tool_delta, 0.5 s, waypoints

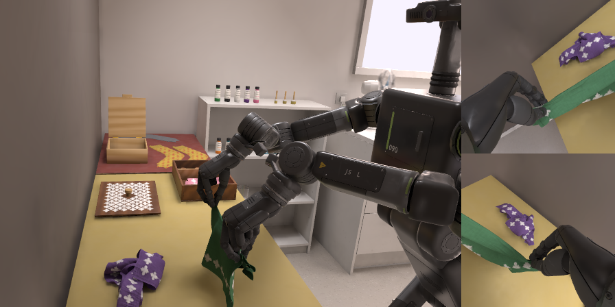R -18 403 917, 0 100 0, -97 0 -26, 0, tips 13 39 125, 23 49 125, 6 52 126, -10 43 56, -22 42 51. L 46 404 671, 0 100 0, 97 0 25, 0, tips 15 -36 125, 25 -51 126, 7 -52 126, -10 -43 56, -22 -42 51. Base. Camera 587, 2 28 96, 100 -7 0

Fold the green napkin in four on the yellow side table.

R499500500500500500500t504522492i498491496m499490495r499499500l500500500 L499499500500500500500t502479492i497510496m498510495r500501501l501501501 B500500500
